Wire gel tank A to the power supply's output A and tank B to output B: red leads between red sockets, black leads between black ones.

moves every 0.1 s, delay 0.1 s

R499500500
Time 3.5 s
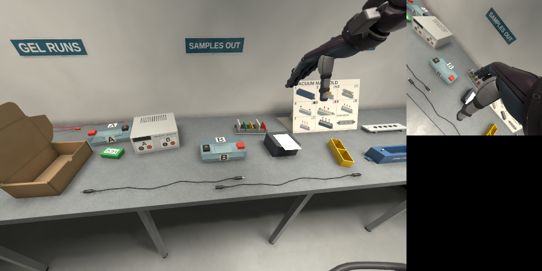C537 R562533338500600500469500595081t513490603i518589604m503590605r489590602l476588586e593510257 E482536

E510499
E536496
E569491
E598487
E610486
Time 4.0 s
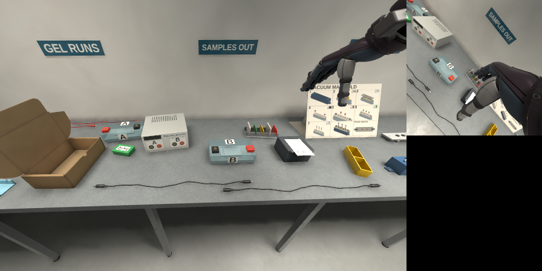C536 R574534330500600500480500598081t513490603i518589604m503590605r489590602l476588586e595510246 E488535

E601487
E572491
hold
hold
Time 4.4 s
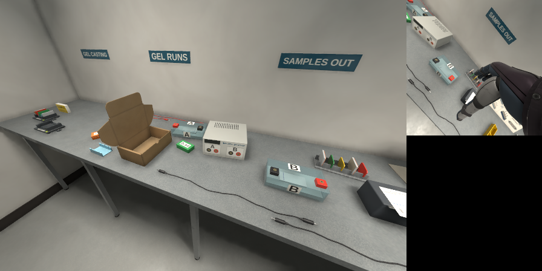C533 R610535290500600500522500598081t513490603i518589604m503590605r489590602l476588586e595511205 E512532

hold
hold
hold
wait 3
Ri501500500r500489501l500497502
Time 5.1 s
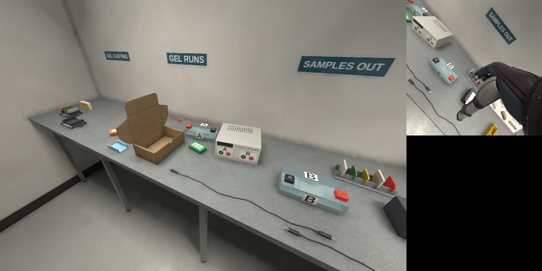C533 R613535284500600500527500596081t513490603i518589604m503590605r489590602l476588586e594511199 E516532

Rm501500500r500467495l501480506
Ri502500500m502500500r501449473l505453495
Rr502458459l506450470
Rr502481461l504470461
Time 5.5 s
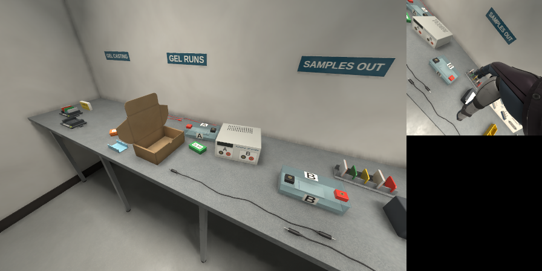C533 R613535284500600500527500596081t513490603i519589604m505590605r490543586l480550588e594511199 E516532

Rr501496482l501493473
Rl500501489
Rr500500498
Rr500500497l500500497 B501503500
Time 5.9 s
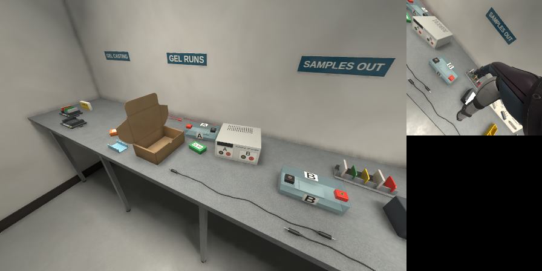C533 R613535284500600500527500596081t513489603i520589604m505590605r492533559l482533553e594511199 E516532

Rr500500498 B503511501
Rr500500499 B507522502
B510533504
B513542505
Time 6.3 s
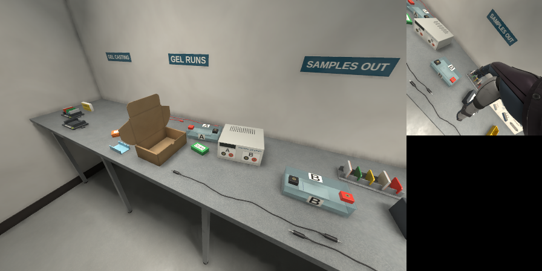C533 R613535284499600500527500596081t513489603i520589604m505590605r492533556l482533550e594511199 E516532

B514549505
B517556505
B518562506
B519566507
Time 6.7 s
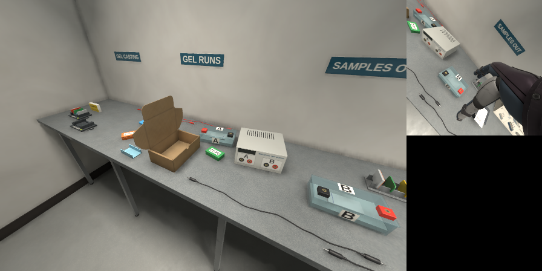C533 R613535284500600500527500596081t513489603i520589604m505590605r492533556l482533550e593511200 E516532

B520568507
B520567507
R500500500 B520566507
B519563507
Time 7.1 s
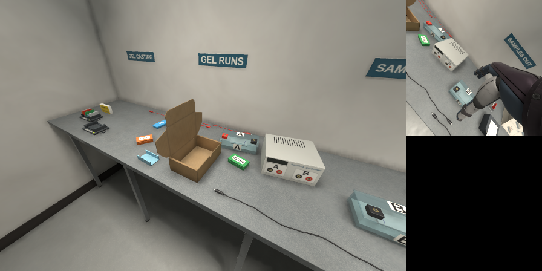C533 R613535284500600500527500596081t513489603i520589604m505590605r492533556l482533550e597511197 E516532

B518560506
B515553506
B513545505
B511535504
